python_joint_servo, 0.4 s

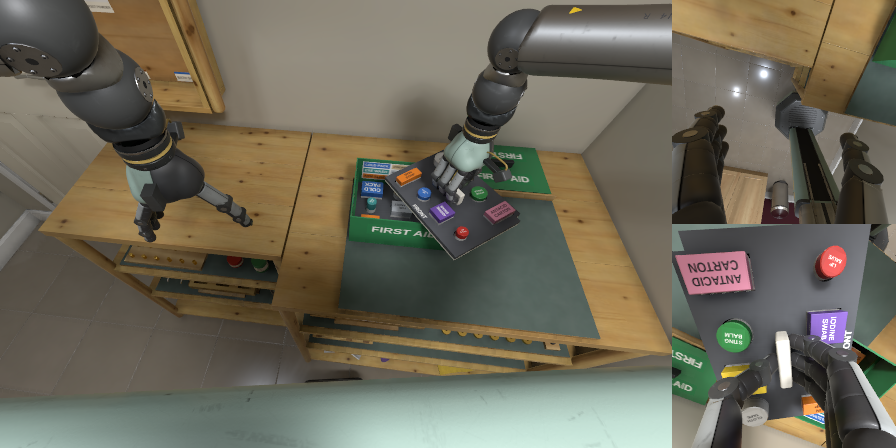R joints 111 42 -122 96 -72 15 27, 546 -285 1034, -4 -1 -100, -42 91 1, 8, tips 0 -13 144, 23 12 147, 0 12 146, -23 12 146. L joints 133 45 -120 131 -72 23 -98, 409 210 1141, 0 0 -100, 0 -100 0, 126, tips 0 76 145, 23 -74 147, 0 -74 147, -23 -74 147. Torso joints 832. Base. Camera 126 -4 1546, 55 -2 -84, -5 -100 0
right.servo_j([1.932, 0.726, -2.134, 1.672, -1.259, 0.263, 0.467])
right.gripper.move(0.008)
right.move_thumb(0.000, -0.013, 0.144)
right.move_index(0.023, 0.012, 0.147)
right.move_middle(0.000, 0.012, 0.146)
right.move_ring(-0.023, 0.012, 0.146)
left.servo_j([2.314, 0.784, -2.097, 2.293, -1.257, 0.398, -1.706])
left.gripper.move(0.126)
left.move_thumb(0.000, 0.076, 0.145)
left.move_index(0.023, -0.074, 0.147)
left.move_middle(0.000, -0.074, 0.147)
left.move_ring(-0.023, -0.074, 0.147)
torso.move(0.832)
base.move(0.000, 0.000, 0.000)

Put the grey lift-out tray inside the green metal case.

right.servo_j([1.938, 0.533, -2.178, 1.573, -1.204, 0.312, -0.038])
right.gripper.move(0.000)
right.move_thumb(0.000, 0.017, 0.125)
right.move_index(0.023, -0.005, 0.138)
right.move_middle(0.000, -0.004, 0.138)
right.move_ring(-0.023, -0.006, 0.138)
left.servo_j([2.314, 0.786, -2.097, 2.295, -1.256, 0.396, -1.705])
